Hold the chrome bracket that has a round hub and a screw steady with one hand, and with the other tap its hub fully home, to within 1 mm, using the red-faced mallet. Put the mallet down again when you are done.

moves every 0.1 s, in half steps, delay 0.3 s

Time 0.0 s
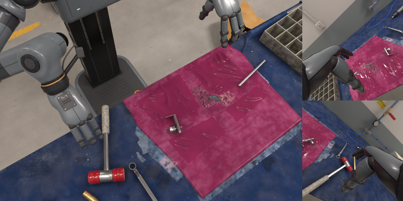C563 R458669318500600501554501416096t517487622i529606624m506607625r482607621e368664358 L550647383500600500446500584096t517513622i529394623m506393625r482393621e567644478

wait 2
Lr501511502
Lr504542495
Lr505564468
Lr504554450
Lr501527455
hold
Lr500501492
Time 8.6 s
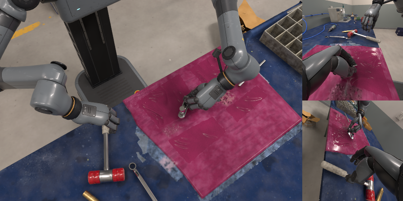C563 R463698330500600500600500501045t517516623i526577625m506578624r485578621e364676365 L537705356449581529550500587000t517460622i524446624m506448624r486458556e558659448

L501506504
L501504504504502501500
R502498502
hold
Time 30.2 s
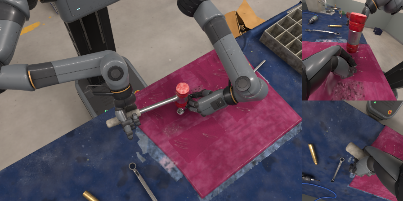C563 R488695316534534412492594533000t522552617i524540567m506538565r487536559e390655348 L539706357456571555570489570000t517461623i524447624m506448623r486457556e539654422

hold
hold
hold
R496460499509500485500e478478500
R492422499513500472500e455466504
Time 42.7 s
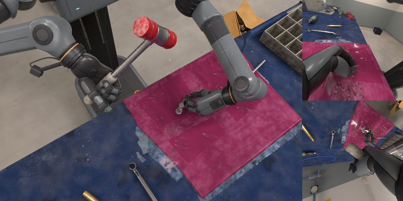C563 R479639315545510411556574537000t522553616i525541567m506540567r487537562e363638357 L539706357457571555570489570000t517460622i524446624m506447623r486457556e538654421

R541802510475500601500
R530720514482500574500
R499492508502500498500
R469300500520498435500i500502496m500503498r500505502
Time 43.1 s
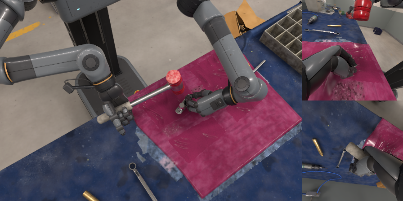C563 R485686314537521409508596525000t522553616i524540567m506539566r487536560e377651351 L539706357456571555570489570000t517460622i524447624m506447624r486457556e539655422

R456202494524500403500m500504498r500506502
R460188497525498395500e372384556
R478286500517496428500e425420545
R498418502i500501494m500502494r500503496e474468520
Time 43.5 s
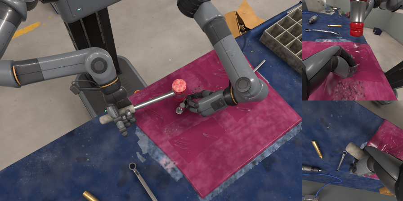C563 R484675314539518410521593528000t522552616i524540567m506539567r487536561e380653350 L539706357456571555570489570000t517460622i524447624m506447624r486457556e538654421

R517596497495500530500i500501493m500501493r500502494
R531736498482502578500
R536798501476500599500
R539798507475500601500 L500504498
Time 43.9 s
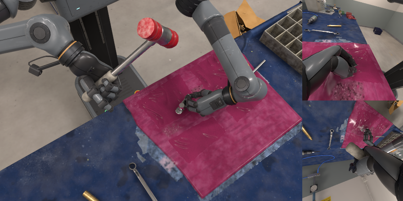C563 R480641314545510411554576536000t522553616i525541567m506540567r487537563e362637358 L539706357456571555570489570000t517460622i524446624m506447624r486457556e538654421

R524680513485500560500i500502496m500502497r500502497 L498504500
R495440507506498481500m500503497r500503496
R464274499522498427500i500501495m500504498r500505500
R456194494524500401500i500501494r500505500
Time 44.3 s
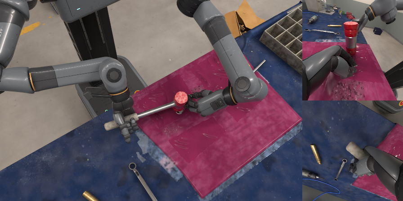C563 R487703315533523408491597521000t522553616i525541567m506538566r487532561e387658349 L539707357456571555570489570000t517460622i524447624m506447624r486457556e538654421

R464198497525498399500i500500493m500503496r500504498 L496502499
R482308501516498436500i500500492m500502494r500503497
R500456500503498484500
R519626495491500539500
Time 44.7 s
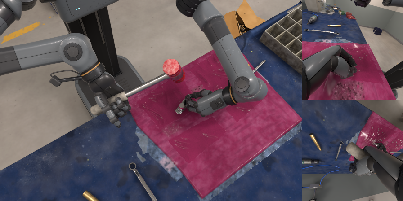C563 R481654314542514410543584533000t522553616i525541567m506540567r487537562e371646353 L539706357456571555570489570000t517460622i524447624m506447623r486457556e538654421

R531754498481500584500
R538802505475500601500
R541796510476500599500i500502497m500501498r500501496
R521642510487500548500i500503497m500502497r500502494
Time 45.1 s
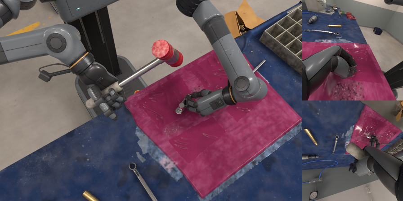C563 R481659314542515411538586533000t522553616i524540567m506539566r487537562e366642355 L539706357456571555570489570000t517460622i524446624m506447623r486457556e538654421

R488426508509498475500i500502496m500503496r500502494
R475354506513496454500i500501495m500503496r500503496e420436506
R484414501t501506497i500501494m500503496r500503496 Li499510496m500520488
R500478498t501506496i500500492m500502494r500503498 L500504498
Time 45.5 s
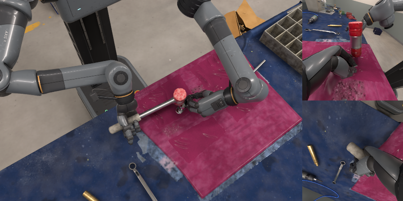C563 R488701315533523409493597522000t522554615i525541568m506539566r487534561e391661349 L540707356456571555570489570000t517460622i524447624m506447624r486457556e538654421

R507498493502500498500 L505508497
hold
hold
hold
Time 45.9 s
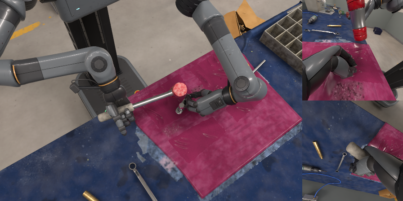C563 R485685316538520410509596525000t522554615i525541566m506540566r487535561e380653350 L539706357456571555570489570000t517460622i524447624m506447623r486457556e538654421

hold
hold
R502500498
hold
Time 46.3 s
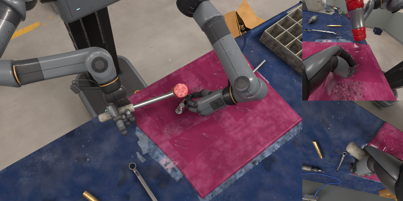C563 R484684315538520410509596525000t522555614i525541566m506540566r487535561e380653350 L539706357456571555570489570000t517460622i524447624m506447623r486457556e538655421

hold
R505494505507500483500
R511488508514500470500
R512486510515500464500t502509494i500502497m500501497r500503497
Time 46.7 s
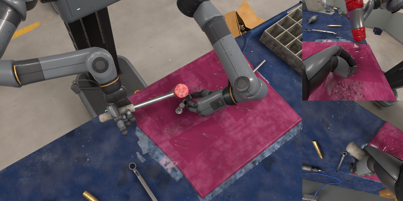C563 R485685315538520410509596525000t522555614i525541566m506540566r487535561e381653350 L539706357456571555570489570000t517460622i524447624m506447623r486457556e538655422

R514488513515500464500t502510494m500502497
R517490517514500466500t502511494i500502496m500502496
R523492520514498466500t502511493i500502495m500502495
R526494523514498466500i500501494m500502494
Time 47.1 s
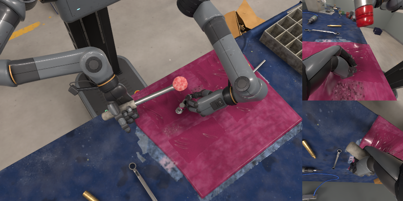C563 R487682317541519411528591532000t523556613i525541566m506540566r487535561e377654351 L539706357456571555570489570000t517460622i524447624m506447623r486457556e538655422

R528494523514500466500i500500493m500501493
R532496526515500464500
R533498528515498464500
R535500531514498466500t500503500i500500498m500501499
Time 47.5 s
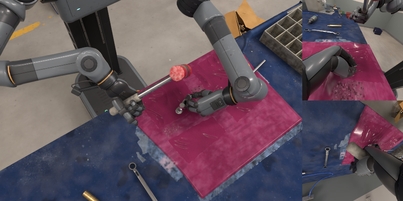C563 R493680322545516412549578540000t523558611i525542566m506540566r487536562e374659353 L539706357456571555570489570000t517460622i524447624m506447623r486457556e538655422

R537502531512500466500t501506496i500501496m500501498
R541504534512500466500t502507495i500501495m500502497r500503496
R544506539514498466500t502508495i500501493m500502495
R546506539514498466500t502508494m500502494
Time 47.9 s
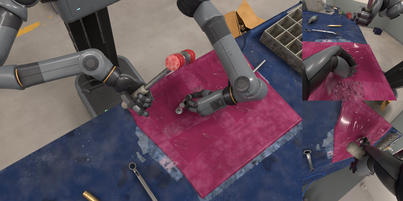C563 R500680329549513414566559547000t522557613i525542566m506540567r487536562e375668355 L539706357456571555570489570000t517460622i524447624m506447623r486457556e538655422

R546506539512500466500t502509494i500500493m500501493r500502495
R547508541512500466500
R545508541512500470500
R528506525508500481500
